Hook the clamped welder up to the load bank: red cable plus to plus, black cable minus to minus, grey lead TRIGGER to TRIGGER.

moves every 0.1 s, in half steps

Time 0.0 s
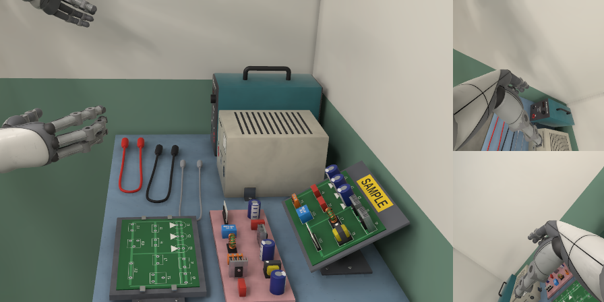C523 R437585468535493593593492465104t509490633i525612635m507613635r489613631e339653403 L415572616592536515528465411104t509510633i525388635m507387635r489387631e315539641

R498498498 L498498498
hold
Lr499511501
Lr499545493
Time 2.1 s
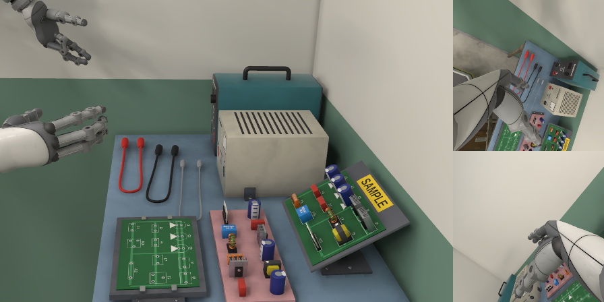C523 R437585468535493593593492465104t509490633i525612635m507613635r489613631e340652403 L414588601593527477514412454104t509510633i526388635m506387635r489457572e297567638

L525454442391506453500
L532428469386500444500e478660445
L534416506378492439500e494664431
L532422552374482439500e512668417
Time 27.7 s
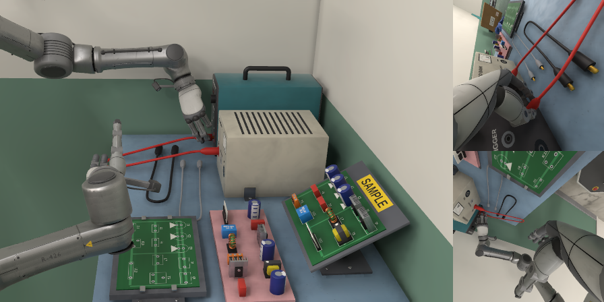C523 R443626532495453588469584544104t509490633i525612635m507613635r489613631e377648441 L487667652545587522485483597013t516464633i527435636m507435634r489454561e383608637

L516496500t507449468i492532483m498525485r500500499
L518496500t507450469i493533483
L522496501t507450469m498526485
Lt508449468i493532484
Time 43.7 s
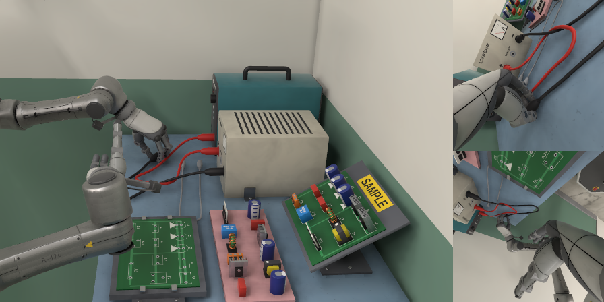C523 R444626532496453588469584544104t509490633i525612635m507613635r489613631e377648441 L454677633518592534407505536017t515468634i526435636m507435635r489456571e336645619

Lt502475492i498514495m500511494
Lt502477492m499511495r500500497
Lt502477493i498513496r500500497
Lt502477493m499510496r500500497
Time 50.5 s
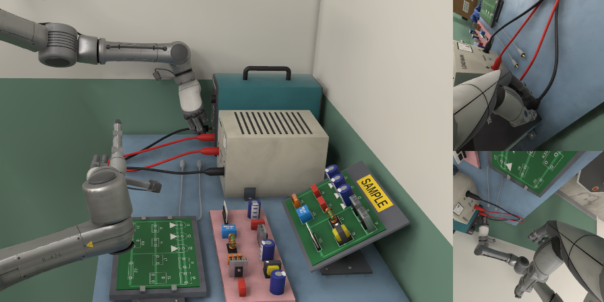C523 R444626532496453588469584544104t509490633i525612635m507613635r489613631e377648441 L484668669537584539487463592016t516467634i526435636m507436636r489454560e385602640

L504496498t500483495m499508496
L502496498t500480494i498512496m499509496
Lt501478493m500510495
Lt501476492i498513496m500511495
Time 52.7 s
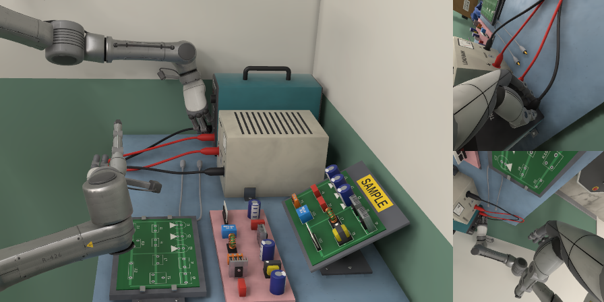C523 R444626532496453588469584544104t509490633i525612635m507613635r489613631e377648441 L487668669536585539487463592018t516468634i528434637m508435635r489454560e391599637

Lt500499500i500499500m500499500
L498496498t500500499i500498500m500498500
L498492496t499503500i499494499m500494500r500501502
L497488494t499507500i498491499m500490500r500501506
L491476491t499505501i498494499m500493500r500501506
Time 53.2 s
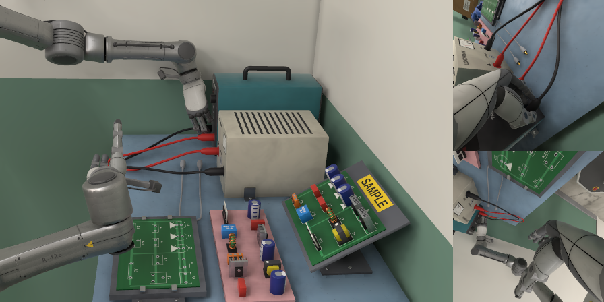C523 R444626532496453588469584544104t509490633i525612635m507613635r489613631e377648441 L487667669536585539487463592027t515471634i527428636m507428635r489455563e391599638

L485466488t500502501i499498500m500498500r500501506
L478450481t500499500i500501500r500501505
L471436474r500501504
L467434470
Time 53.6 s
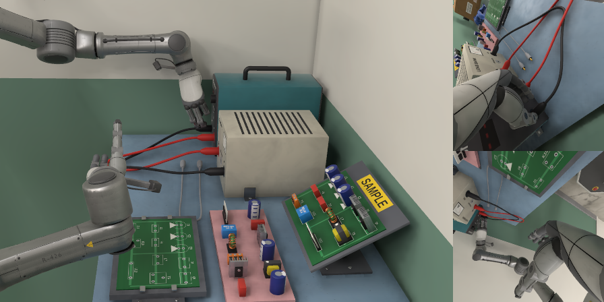C523 R443626532495453588469584544104t509490633i525612635m507613635r489613631e377648441 L483658666536585540487463592031t515473634i526426636m507426635r489456570e382600644

L469440472r500501501
L475454477
L482468484r500500501
L489482489
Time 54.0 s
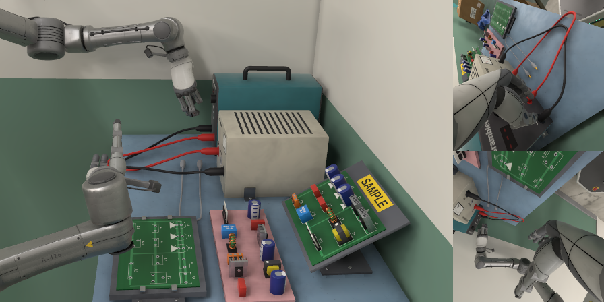C523 R443626532495453588469584544104t509490633i525612635m507613635r489613631e377648441 L478648661536585539487463592030t515472634i526426636m507426635r489457571e375600649

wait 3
L498496498
hold
hold
L500496498
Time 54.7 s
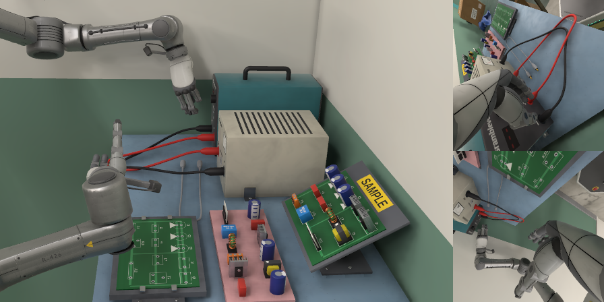C523 R443626532496453588469584544104t509490633i525612635m507613635r489613631e377648441 L477647661536585539487463592030t515472634i526426636m507426635r489456572e374599650

hold
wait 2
Li500499500
Lt499507502i499492502m499508495
Lt497519502i496478502m498522479
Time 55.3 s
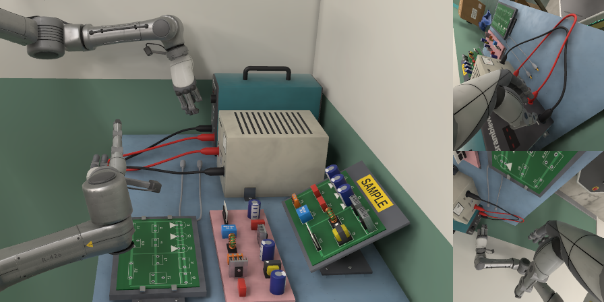C523 R443626532496453588469584544104t509490633i525612635m507613635r489613631e377648441 L478647661536585539487463592031t515473634i526425636m507426635r489456572e375599649

Lt495530500i495469500m499526461
Lt495529497i492472496m501515459
Lt497519497m501504470
Lm501500485
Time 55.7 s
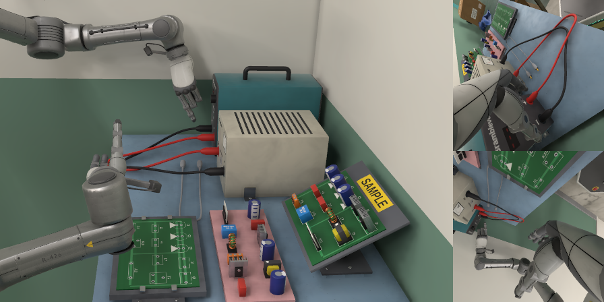C523 R444626532496453588469584544104t509490633i525612635m507613635r489613631e377648441 L478647661536585539487463592069t509507634i518392636m506452587r489456572e375599649

hold
Lm500500497
L498496496500498500500t501496501i499500500m500500499
L497496494498494500500t501492501i499504500
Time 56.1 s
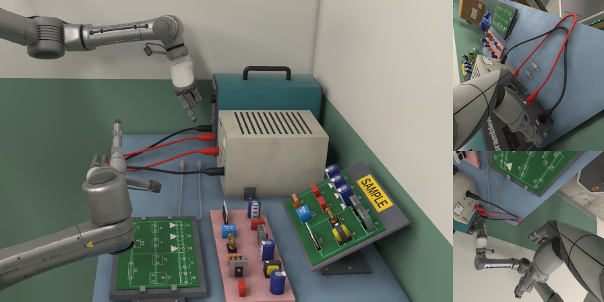C523 R444626532496453588469584544104t509490633i525612635m507613635r489613631e377648441 L478647661535585539487463592070t509509633i517392636m507453580r489456572e375599649

L497494490494488499500t502490501i500507500
L496492483492480499500t502490500i500509500
L497492477488470499500t501491500i500509499
L495492471484460498500t502491497i500510495
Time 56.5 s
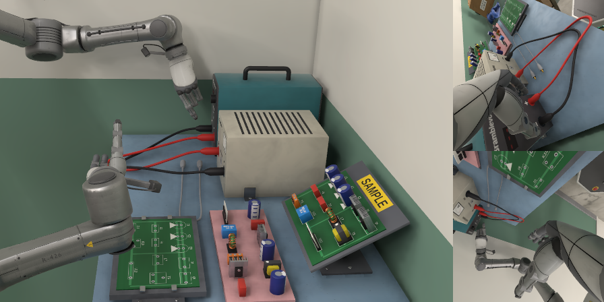C523 R444626532496453588469584544104t509490633i525612635m507613635r489613631e377648441 L477647658530587539474468591052t511496634i516403636m507453580r489456572e373601649

L496496465480452500500t502491493i500510492
L496506465480452500500t502491490i500509490
L498516466482454498500t502491491i500509493
L496528467482452498500t502490495i501509496
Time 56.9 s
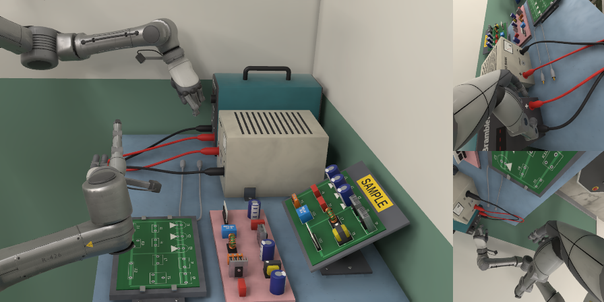C523 R444626532496453588469584544104t509490633i525612635m507613635r489613631e377648441 L476648652518592535444481581032t514483625i516417625m507453580r489456572e370607647

L496534467480452498500t502491498i501510499
L496538469480454498500i501506499
L496540467482454500500t501496500i501505500
L496538467482454500500t500497500i500503500
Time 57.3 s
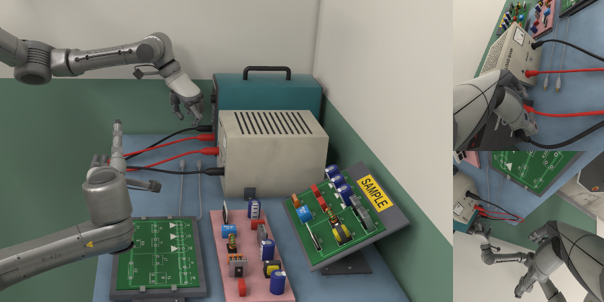C523 R443626532495453588469584544104t509490633i525612635m507613635r489613631e377648441 L475656645508596526420491559019t516475623i518426623m507453580r489456572e367617642

L494538467482452498500t501496500
L494536469482452498500t500498499i500502499
L494532469482452498500t501489497i502511496m500500498r500500498
L494530469480452498500t500499500i500501500m499500500r501500500
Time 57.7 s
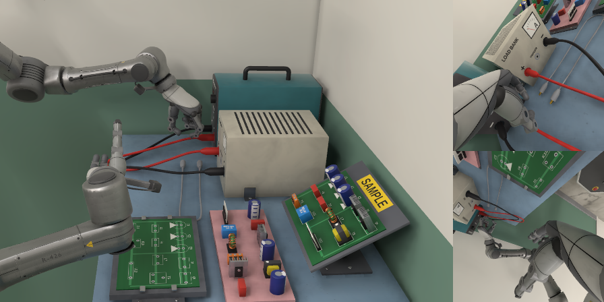C523 R443626532496453588469584544104t509490633i525612635m507613635r489613631e377648441 L474664638502599514404498529011t516469622i518431622m507453580r489456571e364626634

L496526469482454500500t500500501m500500501
L495520473484460500500m500500501r500500501
L496512479490470499500
L496508485494480499500i500499500
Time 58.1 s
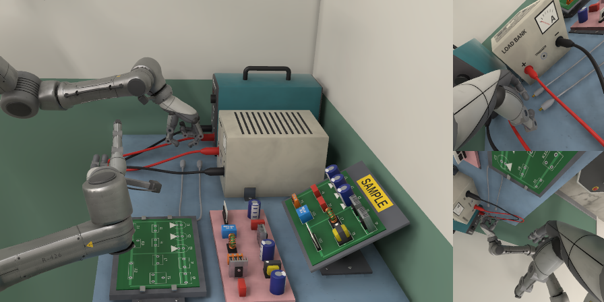C523 R444626532496453588469584544104t509490633i525612635m507613635r489613631e377648441 L473669633500600502400500501012t516469622i518429623m507453580r489456571e362634626

L497504490496488500500
hold
hold
L498498498
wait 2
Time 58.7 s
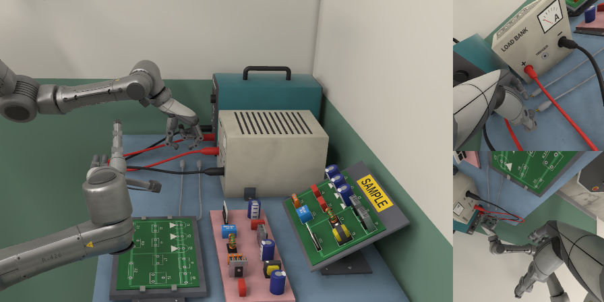C523 R444626532496453588469584544104t509490633i525612635m507613635r489613631e377648441 L473670632500600500400500495013t516469622i518429623m507453580r489456571e362635624

hold
hold
L498498500
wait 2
L498498498
hold
L497504494
L497510488
L498522482
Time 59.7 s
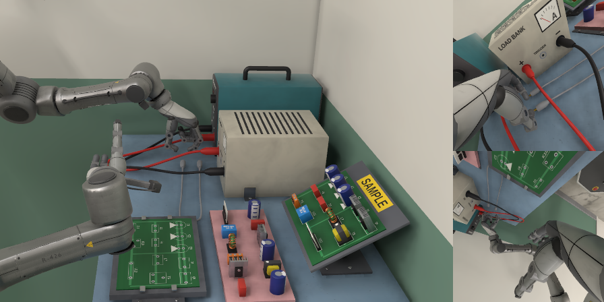C523 R443626532496453588469584544104t509490633i525612635m507613635r489613631e377648441 L473672630500600500400500495013t516469622i518429623m507453580r489456571e362636623

L499532478
L498536480
L500534484t500498500i500501500
L499526492t501495500i500504500
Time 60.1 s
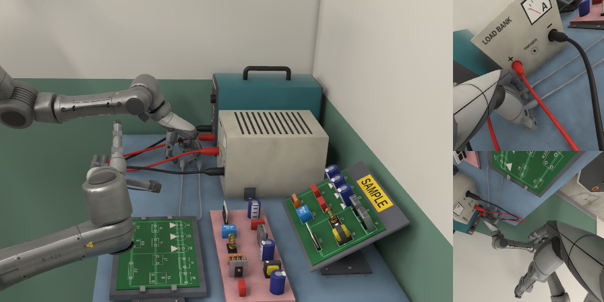C523 R444626532496453588469584544104t509490633i525612635m507613635r489613631e377648441 L473680627500600500400500495011t516469623i518429623m507453580r489456571e361638620

L498518496t501494500i500505500
Lt501494500i500505500
L498500498t501495500i501505500
Li501505500
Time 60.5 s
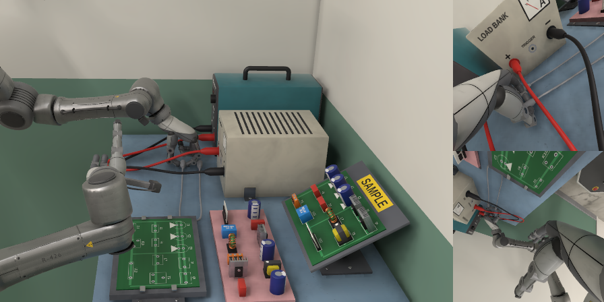C523 R443626532496453588469584544104t509490633i525612635m507613635r489613631e377648441 L473681627500600500400500495003t517463623i518433624m507453580r489456571e361639619

Lt500496498i500503498r500500499
Lt501491496i501507496m500500497r500500497
Lt501487495i502512494
Lt501488496m500500496r500500497
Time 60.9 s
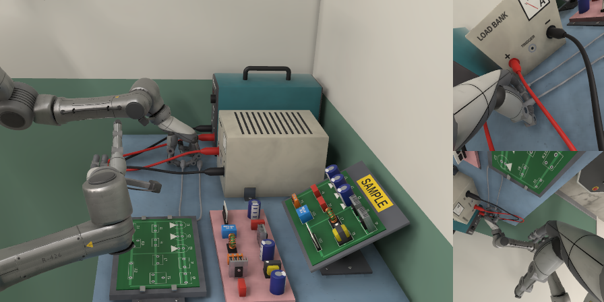C523 R444626532496453588469584544104t509490633i525612635m507613635r489613631e377648441 L473681627500600500400500495001t518461622i519435623m507453577r489456569e361639619

Lt501488496m500500497r500500497
Lt501488496m500500497r500500497
Lt501488496m500500497r500500497
Lt501488496m500500497r500499497
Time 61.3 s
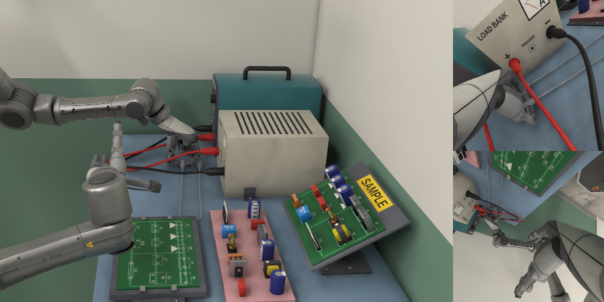C523 R443626532496453588469584544104t509490633i525612635m507613635r489613631e377648441 L473681627500600500400500495001t518461622i519434623m507453573r489456565e361639619

L492498499500498500500t501488496m500500497r500499497
L486496500500496500500t501489496m500500497r500499497
L470496500500490500500t501489496m500500497e477514487
L451496502500484500500t501489496m500499497r500499498
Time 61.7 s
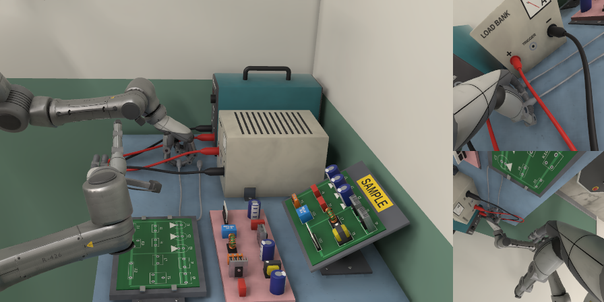C523 R444626532496453588469584544104t509490633i525612635m507613635r489613631e377648441 L469681627500600500400500490001t518461622i518434623m507453569r489455561e358640618

L439496503500480500500t501489496
L437496503500480500500t501489496m500499499r500499499
L439498503500480500500t501489496
L443500501500480500500t501489496
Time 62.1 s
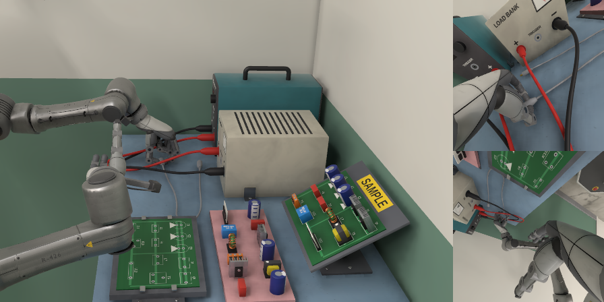C523 R443626532495453588469584544104t509490633i525612635m507613635r489613631e377648441 L456681628501600499403500476002t518461622i518434623m507452568r489454560e347645614

L460500501502486502500t501489496
L476502499t501490496i502510496
L490500499500498502500t500496499i501504499
L496500500t500501500i499500500
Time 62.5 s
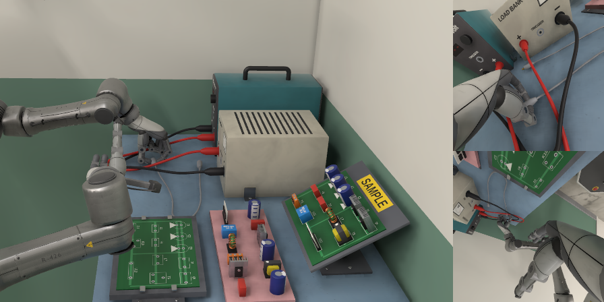C523 R444626532496453588469584544104t509490633i525612635m507613635r489613631e377648441 L452681628500600500404500471003t518461622i519434623m507452568r489454560e342647613

Li500499500
hold
Lt500501500i500499500
Lt500502500i500498500
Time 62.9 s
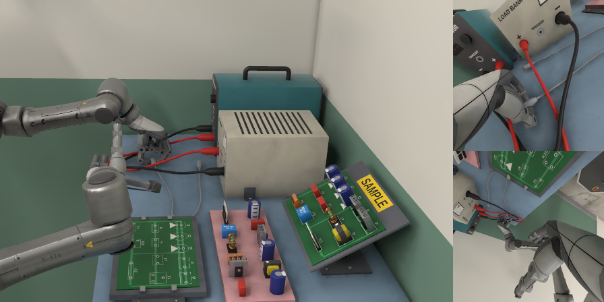C523 R443626532496453588469584544104t509490633i525612635m507613635r489613631e377648441 L452681628500600500404500471005t517463622i519433623m507452568r489454560e342647613

Lt499507500i499494500m500501502r500501502
Li499493500m500501506r500501506
Li498493501m500502508r500503507
Li499495501m500501508r500502507
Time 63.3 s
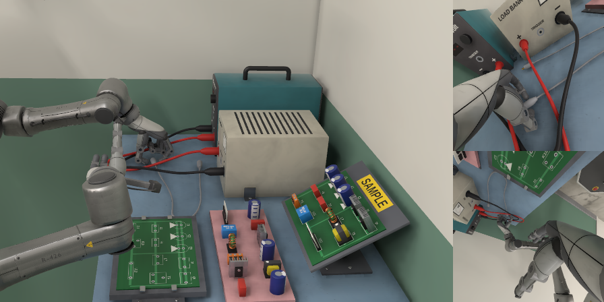C523 R443626532496453588469584544104t509490633i525612635m507613635r489613631e377648441 L452681628500600500404500471013t516469622i518426623m507454575r489456567e342647613

Lm500500507r500501506
Lt500499500i500499501
Lt501494499i501505499m500499500r500499500
Lt501490497i502510497m500500496r500500497
